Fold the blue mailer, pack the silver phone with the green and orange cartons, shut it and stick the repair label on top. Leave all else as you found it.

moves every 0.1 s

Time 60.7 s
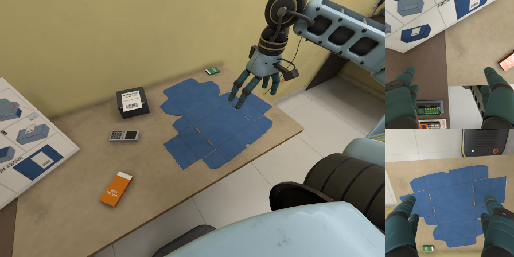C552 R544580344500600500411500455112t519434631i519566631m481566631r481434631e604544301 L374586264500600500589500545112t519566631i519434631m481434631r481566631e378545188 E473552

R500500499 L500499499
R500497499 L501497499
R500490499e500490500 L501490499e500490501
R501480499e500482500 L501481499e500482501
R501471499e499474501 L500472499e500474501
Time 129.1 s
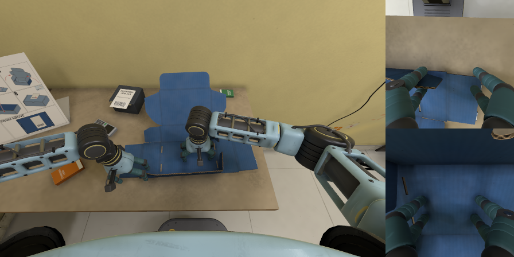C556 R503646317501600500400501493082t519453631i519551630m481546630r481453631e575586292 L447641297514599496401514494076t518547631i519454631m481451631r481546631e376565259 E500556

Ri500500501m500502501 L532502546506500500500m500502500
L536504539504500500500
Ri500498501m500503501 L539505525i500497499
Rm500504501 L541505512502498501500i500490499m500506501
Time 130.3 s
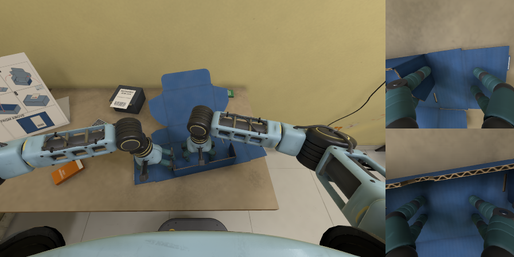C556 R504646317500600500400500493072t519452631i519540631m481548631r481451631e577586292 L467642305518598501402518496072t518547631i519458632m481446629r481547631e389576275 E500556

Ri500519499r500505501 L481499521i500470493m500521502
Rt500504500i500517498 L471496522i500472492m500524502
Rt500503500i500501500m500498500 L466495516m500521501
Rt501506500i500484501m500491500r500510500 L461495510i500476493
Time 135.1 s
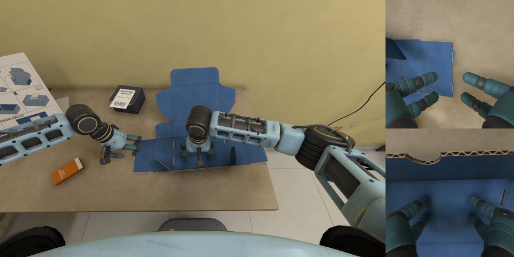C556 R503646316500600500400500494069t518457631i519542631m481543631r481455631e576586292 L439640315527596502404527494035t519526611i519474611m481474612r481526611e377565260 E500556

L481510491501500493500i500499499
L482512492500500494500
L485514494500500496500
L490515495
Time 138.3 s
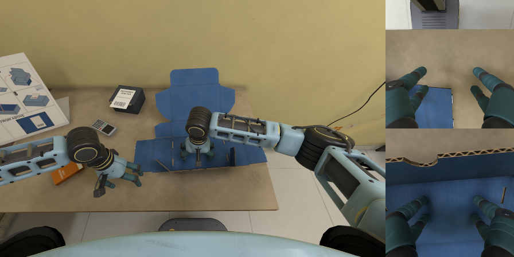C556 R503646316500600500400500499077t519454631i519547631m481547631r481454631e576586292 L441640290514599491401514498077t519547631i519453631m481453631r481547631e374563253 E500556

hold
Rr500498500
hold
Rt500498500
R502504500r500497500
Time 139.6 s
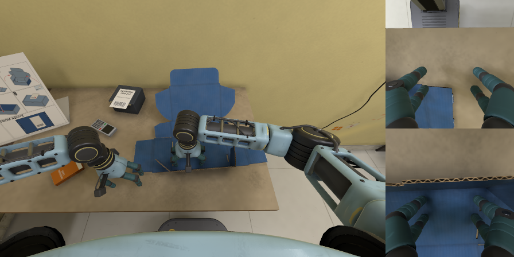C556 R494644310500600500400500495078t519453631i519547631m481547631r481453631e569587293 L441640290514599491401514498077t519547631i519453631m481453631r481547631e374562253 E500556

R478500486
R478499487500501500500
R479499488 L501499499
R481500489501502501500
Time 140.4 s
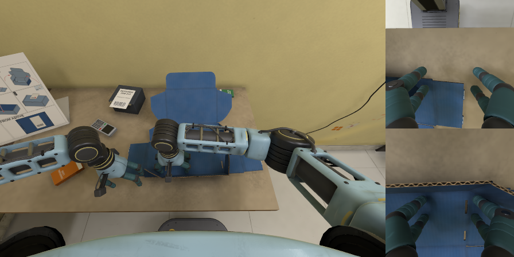C556 R480644303500600500400500499077t519453631i519546631m481547631r481453631e557589292 L442640290514599491401514498077t519547631i519453631m481453631r481547631e374562253 E500556

R493499495
R505500502
R521500510
R535499518
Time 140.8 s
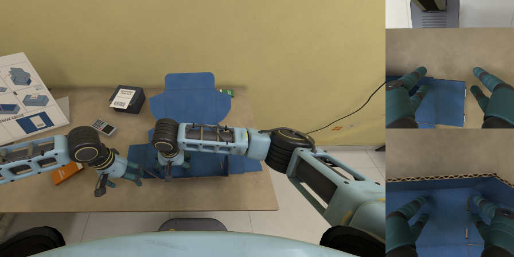C556 R483644305500600500400500500078t519453631i519547631m481547631r481453631e557589292 L442640290514599491401514498077t519547631i519453631m481453631r481547631e375562253 E500556

R543499521
R544499522
R543499521
R538501519
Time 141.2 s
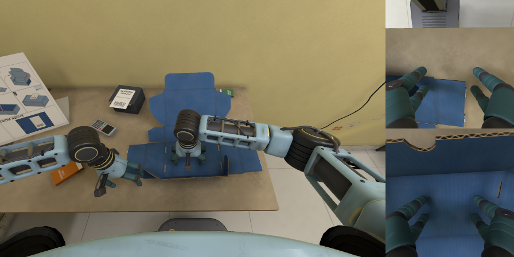C556 R497644312500600500400500500078t519453631i519547631m481547631r481453631e569588292 L441640290514599491401514498077t519547631i519453631m481453631r481547631e374562253 E500556

R531504515e524493498
R522508510
R512512505
R506512502
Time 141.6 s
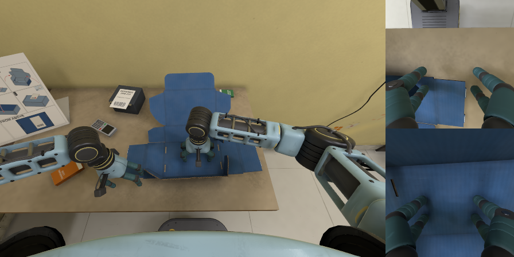C556 R503646316500600500400500500077t519454631i519547631m481547631r481453631e576586292 L441640290514599491401514498077t519547631i519453631m481453631r481547631e374562254 E500556

hold
Rt500499500
hold
hold
hold
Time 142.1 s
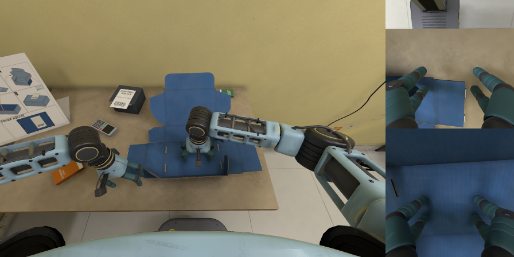C556 R503646316500600500400500500077t519454631i519547631m481547631r481453631e576586292 L442640291514599492401514498077t519547631i519453631m481453631r481547631e375563254 E500556

R503503500t500498500r500499500 L504500499
R505497500 L507500497500499500500
R511497498500498500500i500499501 L509500495
R516498496500497501500 L510499494500498500500
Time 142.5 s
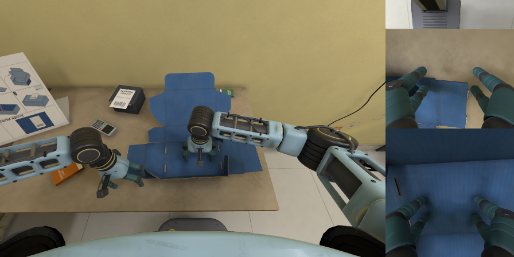C556 R505646315500600500400500499079t519452631i519547631m481547631r481453631e577586291 L443640289514599491401514497077t519547631i519453631m481453631r481547631e375563254 E500556

R514504495t500501500i500499500 L510498493
R509510496 L509499493
R504510498 L506499495500499500500
Rr500499500 L504500500
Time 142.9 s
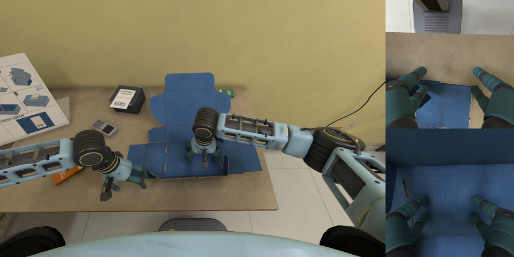C556 R508647316500600500400500497078t519453631i519547631m481547631r481454631e580586291 L446640288514599492401514495077t519547631i519453631m481453631r481547631e375564256 E500556

L508501512501500500500
L515502526504500500500
L522503537506500501500
Rt500499501 L527503542507500501500
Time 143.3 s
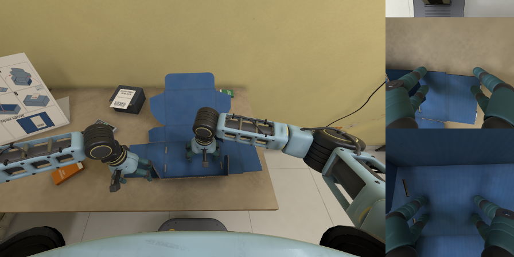C556 R508646316500600500400500497078t519453631i519547631m481547631r481454631e580586291 L450641296514599496401514496077t519547631i519453631m481453631r481547631e378567261 E500556

L532504543506500500500
Rr500498501 L536505540
L539504527
L540503512502500500500m500499500
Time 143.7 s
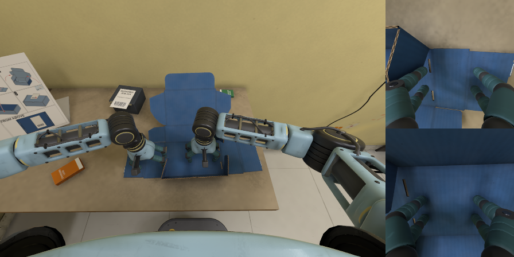C556 R508646315500600500400500497078t519453631i519547631m481547631r481453631e580586291 L462643308514599499401514497076t519547631i519455631m481454631r481547631e387574273 E500556

Ri500500501 L536503496i500498500
L531504487
L522503482i500497500
Rr500498500 L516501482
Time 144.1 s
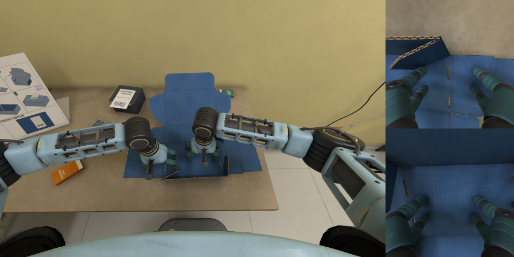C556 R508646315500600500400500497078t519453631i519547631m481547631r481454631e580586291 L471644305514599501401514497077t519547631i519454631m481453631r481547631e393579278 E500556

Ri500499501 L509500487i500497500
L504500495
Rm500500501 L496500507
Rr500497500 L489499517
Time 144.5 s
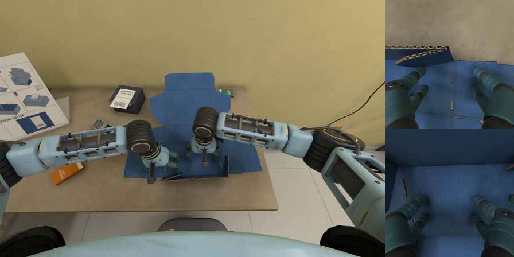C556 R508646315500600500400500497078t519453631i519547631m481547631r481454631e580586291 L472644304514599501401514497079t519547631i519452631m481453631r481547631e393579278 E500556

Rm500500501 L480496522
R502510498500500500500m500500499 L473493521
L467494515
Rt500498500i500499500 L463495509i500501500
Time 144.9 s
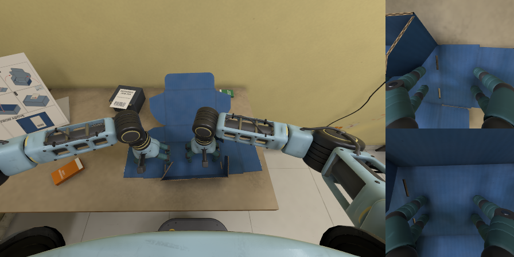C556 R508646315500600500400500497078t519453631i519547631m481547631r481453631e580586291 L462642310514599500401514497079t519547631i519452631m481453631r481547631e389576275 E500556

L455496510500501501500e477481479
L445495515500503501500e477478477
L440494523500504501500i500501500e480478479
L443494531500505500500
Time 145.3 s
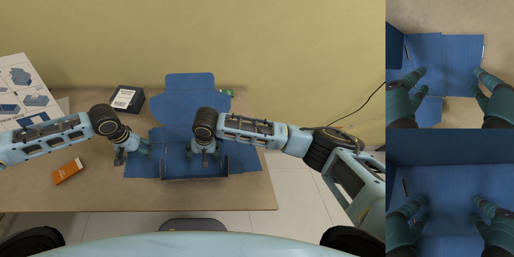C556 R508646315500600500400500497078t519453631i519547631m481547630r481453631e580586291 L445641315514599500401514500078t519547631i519452631m481453631r481547631e382569268 E500556

Rm500500501 L459496545500505500500
Ri500500501 L477498558500505500500
Rt500499500 L491500567500504501500
L497500566501503501500
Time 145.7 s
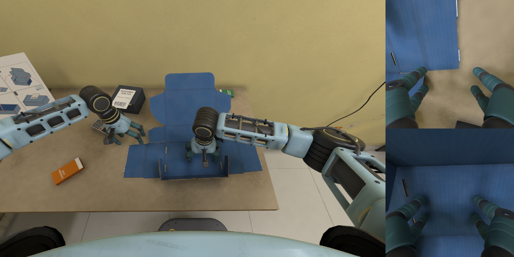C556 R508646315500600500400500497078t519453631i519547631m481547631r481453631e580586291 L436640334515599498401515505078t519547631i519453631m481453631r481547631e384569272 E500556

L500500547501502501500
L501499525
hold
hold
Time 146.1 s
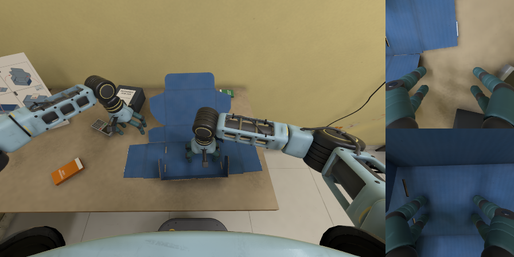C556 R508646315500600500400500497078t519453631i519547631m481547631r481453631e580586290 L436640343514599499401514507078t519547631i519453631m481453631r481547631e390571279 E500556

Rr500497500
hold
hold
Rm500499500 L508502498
Rt500499501 L515503496
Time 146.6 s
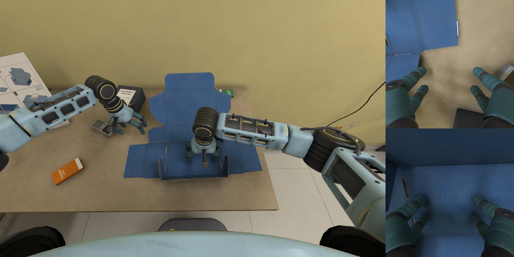C556 R508646315500600500400500497078t519453631i519547631m481547631r481453631e580586290 L436640343514599499401514507078t519547631i519453631m481453631r481547631e390571279 E500556

L521504494
L521504492500499500500
Ri500501500 L516503483
Rt500499500r500501500 L511502472500498500500e490497490
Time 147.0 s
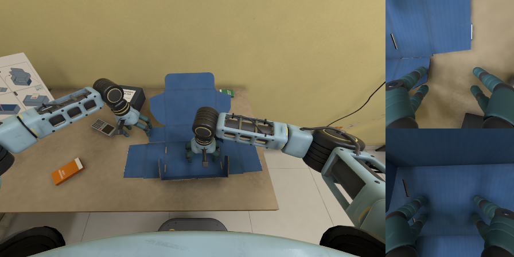C556 R508646315500600499400500497078t518453631i519547631m481548631r481451631e580586290 L442642340514599499401514506078t519547631i519453631m481453631r481547631e391572280 E500556

Rr500502500 L511499458500496500500
L517497448499495500500
L527495450499494500500
Rr500503500 L535492461499494500500
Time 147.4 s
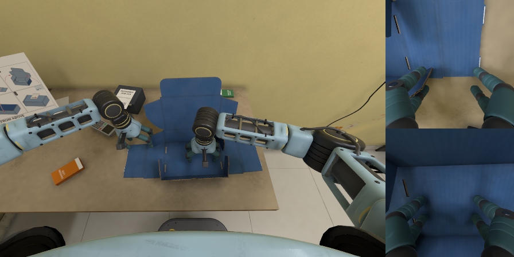C556 R508646315500600500400500497078t518453631i519547631m481548631r481451631e580586291 L447641326514599500401514501078t519547631i519453631m481454631r481547631e386571274 E500556

Ri500500501m500498500 L540493478
Rr500503500 L542497491499497500500m500497500
L542500500i500506500m500493499
L542504505i500511501m500487499
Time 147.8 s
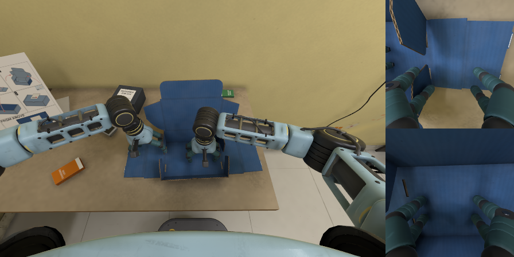C556 R508646316500600500400500497078t518453631i519547631m481547631r481452631e581586291 L459639321515599501401515495091t519547631i519440629m481466631r481547631e390573277 E500556

L538509510i500518502m500482499
Rr500503501 L531510514i500509501m500486499
Ri500500501m500499501 L521508518i500501500m500490499
L513504519i500498500
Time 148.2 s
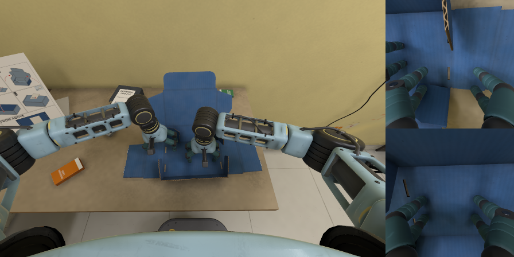C556 R508646315500600500400500497078t518453631i519548631m481547631r481453631e580586291 L470642324514599500401514496075t519547631i519455631m481448631r481547631e398577284 E500556

L507501515m500497499
L503500507501500500500m500500499
Rr500502500 L497498493m500502500e493495497
L490495481m500504501
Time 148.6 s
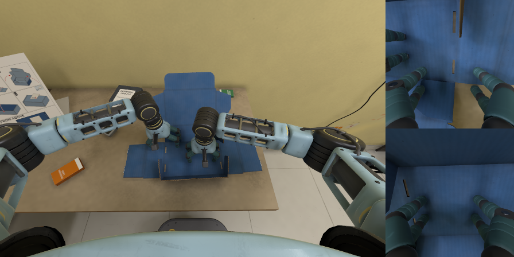C556 R508646315500600500400500497078t518454631i519548631m481547631r481453631e580586290 L471642327514599500401514496077t519547631i519453631m481446630r481547631e401577286 E500556

Rt501498500 L481491476m500505501
Ri500499500m500499500 L474488478m500505501
L468489485m500504501
Rr500501501 L466492491t500496497i500505495m500507499r500495496
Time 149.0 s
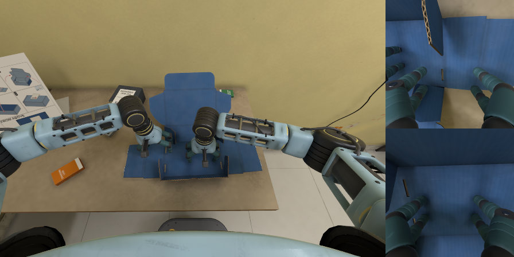C556 R508646315500600500400500497078t519453631i519547631m481547631r481453631e580586291 L464639320514599501401514496077t519547631i519453631m481451631r481547631e392574280 E500556

Rt501498501 L469493495t500488488i500515485m500513487r500486485
L475493497499500500500t500483482i500517482m500514485r500483482
L478495496499500498500t500486485i500514485m500515484r500486485
Rr500502500 L480498495500500496500i500506492r500493492
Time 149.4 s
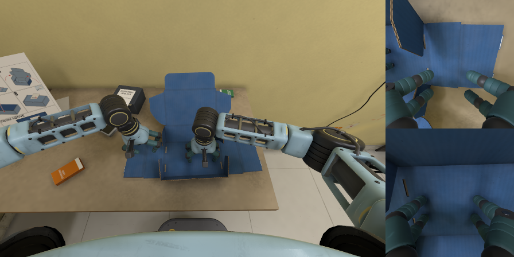C556 R508646315500600500400500497078t519453631i519547631m481546631r481453631e580586291 L454637319515599501401515496044t519530615i519470615m481466618r481531616e386571274 E500556

L479503493500500494500t500497499i500506498m500508497r500494498
Rm500501500 L480506492500500493500t500498497i500502497m500503496r500498497
Rt500498500 L480508491500500493500t500497498i500505498m500505498r500495498
L481509491500500493500t500491495i500513493m500513493r500487493
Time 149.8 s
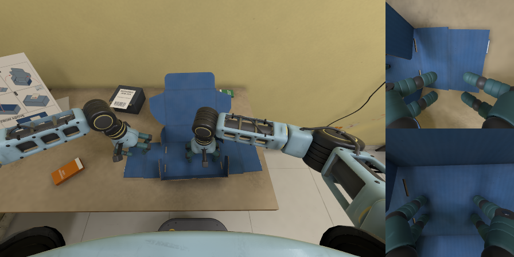C556 R508646315500600500400500497078t519453631i519547631m481546631r481453631e580586291 L447638316522598501403522496035t519526611i519475611m481474613r481526612e380568266 E500556

L481509492500500493500t500498499i500502499m500502499r500498499
L481510492500500493500t500502500i500496500m500497499r500504500
Rr500501500 L481510492501500493500
Rm500502501 L482511492501500494500t500503501
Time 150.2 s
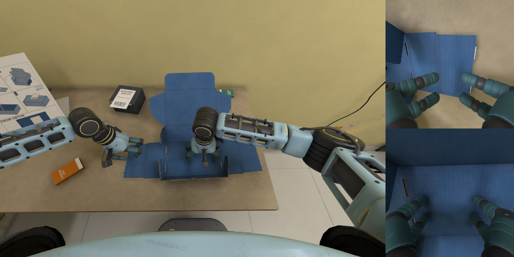C556 R508646315500600500400500497078t519453631i519547631m481546631r481454631e580586291 L441642314530595501405530496033t519525610i519476610m481476611r481524610e377566259 E500556

Rt500498500 L485514493500500495500
L489515495
L494512497
Rm500502500 L498507498
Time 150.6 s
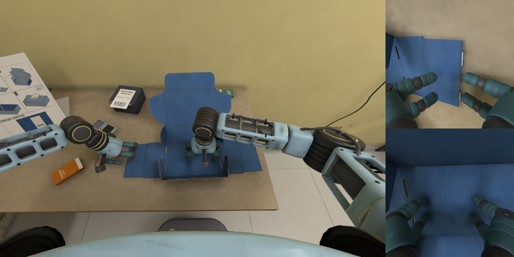C556 R508646316500600500400500497078t519453631i519547631m481546631r481454631e580586291 L437646312535594501406535496036t519526611i519474610m481474611r481526611e375565255 E500556

Rr500500501 L500502499
Rr500499500
hold
hold
Rm500503500 L503505501500500501500
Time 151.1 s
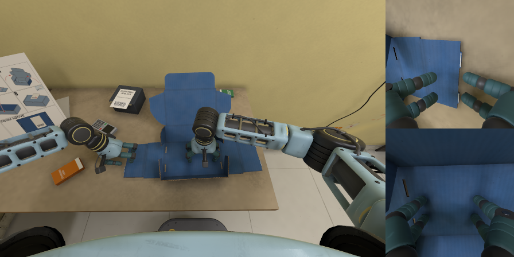C556 R508646316500600500400500497078t519453631i519547631m481546631r481454631e580586291 L436647312534594501406534496036t519526611i519474610m481474611r481526611e375565255 E500556

L504509502
L506511502
L506509502
L507505501
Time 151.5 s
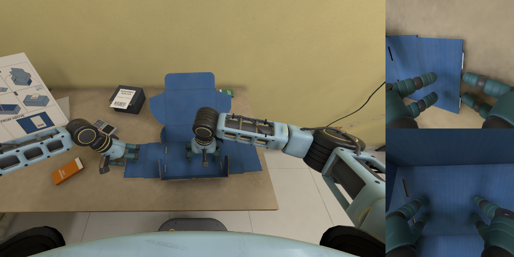C556 R508646315500600500400500497078t519453631i519547631m481546631r481454631e580586291 L438650312534594501406534496035t519526610i519474610m481474611r481526610e376567257 E500556

L508502500
L509502500
L510501500
Rm500504500r500498500 L508499500t500501501r500501501
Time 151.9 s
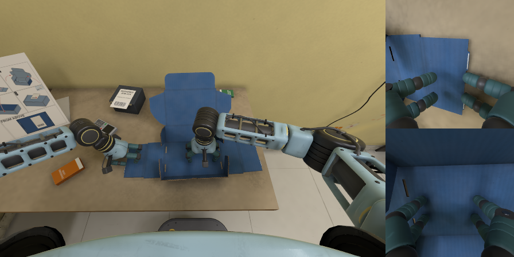C556 R508646316500600500400500497078t519453631i519547631m481546631r481453631e580586291 L440650313533594501406533496036t519526610i519474610m481474611r481526610e377568258 E500556

L507496500t500501501
L506493500
L506490500
L507487500
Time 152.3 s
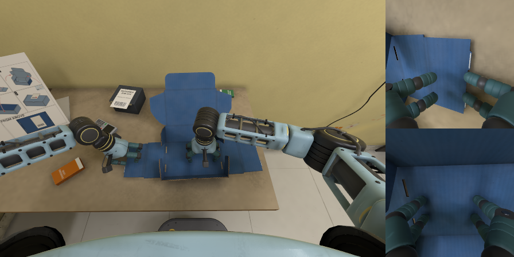C556 R508646316500600500400500497078t519453631i519547631m481546631r481453631e581586291 L441648313533594501406533496037t519528612i519474610m481474611r481528612e377567258 E500556

Rm500505500 L508485500t500498499i500502499m500502499r500497499
L510483500t500496498i500505498m500505498r500494498
L513481500
L515480500501500496500
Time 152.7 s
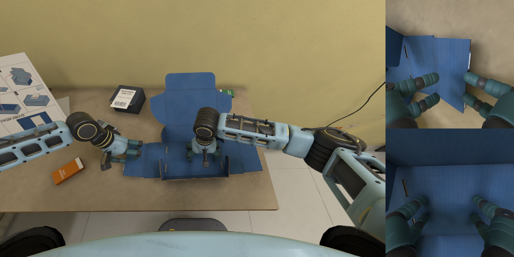C556 R508646316500600500400500497078t519452631i519546631m481546631r481453631e581586291 L442642313533594502406533496033t519527611i519478609m481478609r481528612e377566258 E500556

Rm500506500 L518480500501501491500
R502510499 L520481500501501484500
L523481500500501479500t500498500i500499500m500499500r500496499
L526484501500500475500t500498500i500498502m500498501r500497499
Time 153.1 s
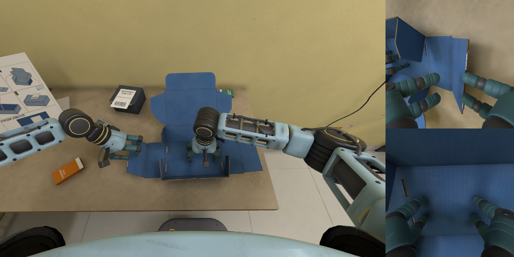C556 R508646316500600500400500497078t519452631i519546631m481547631r481453631e581586291 L447635313548588502412548497030t519524610i519478608m481478609r481525610e376564256 E500556

L529486501501500473500i500497501
Rt501500500i500501500 L530491501501500473500t500501501i500497501m500498501r500500501
L529495501501500475500t500503502i500498501m500498501r500502502
Rm500505499 L528500501501500477500
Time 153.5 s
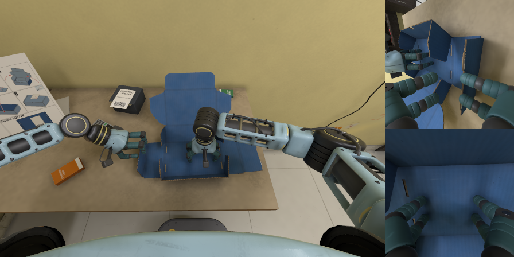C556 R508646316500600500400500497078t519453631i519547631m481548631r481453631e580586291 L456630313570571502429571497030t519522609i519476610m481476610r481522608e375565255 E500556

Rr500498501 L526504501501500480500i500499501r500503502e504511505
Ri500500501 L523507501501500482500m500499500e505513505
Rt500499501m500501500 L516506501501499486500
Ri500501501m500497500 L501500500500499496500i500499500
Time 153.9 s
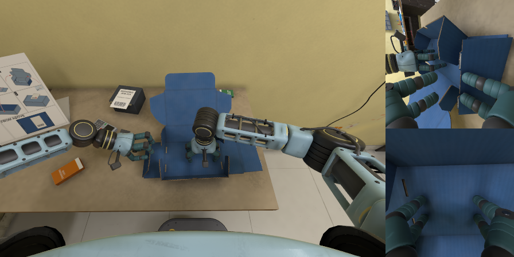C556 R508647316500600500400500497078t519452631i519546631m481551630r481452631e580586291 L463632314583556503444583498033t519525610i519475610m481475610r481524610e377569256 E500556

Rm500496500 L486495499500499506500
L473494499500500512500
Rt500501500i500502501m500498501 L467498498500500513500t500501500
L465505499499500513500
